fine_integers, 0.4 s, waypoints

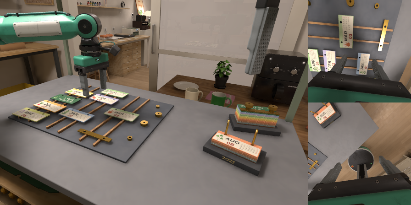R 497 -59 334, 0 0 -100, 0 -100 0, 110. L 418 503 136, 0 0 -100, -87 -48 0, 72. Base. Camera 269 -131 387, 48 77 -43, 86 -51 4
49715,-5906,33440,31404,-2,-38,11000,41787,50313,13599,27056,-15941,44,7198,0,0,0

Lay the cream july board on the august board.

49736,-5924,33429,31398,-4,-17,11000,33019,61342,11352,27388,-15344,19,7198,9,-5,-2
